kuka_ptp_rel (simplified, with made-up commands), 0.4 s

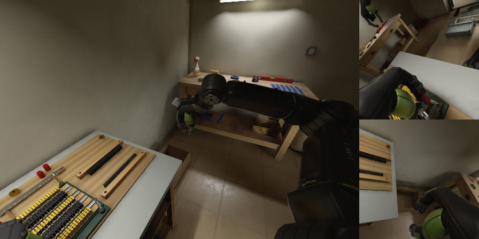R joints 109 69 -92 119 75 -77 51, 467 -284 262, -1 0 -100, 100 0 -1, 30, tips 15 24 124, 24 69 125, 6 69 125, -10 40 66, -21 39 59. L joints 95 76 -101 120 116 -57 -50, 355 223 139, 0 -1 -100, -9 100 -1, 11, tips 15 -32 124, 24 -60 126, 6 -58 125, -11 -43 56, -22 -42 51. Torso joints 450. Base. Camera 100 -44 590, 73 -42 -54, -50 -87 0

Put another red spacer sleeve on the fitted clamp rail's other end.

R: PTP_REL {A1 -0.15, A2 0.02, A3 -0.10, A4 0.02, A5 -0.16, A6 0.17, A7 0.06}
R: GRIP(30.1)
L: PTP_REL {A1 -2.12, A2 -1.84, A3 -5.14, A4 -1.94, A5 -1.41, A6 4.92, A7 -2.39}
L: GRIP(0.0)
SET_torso({t1 1.3})
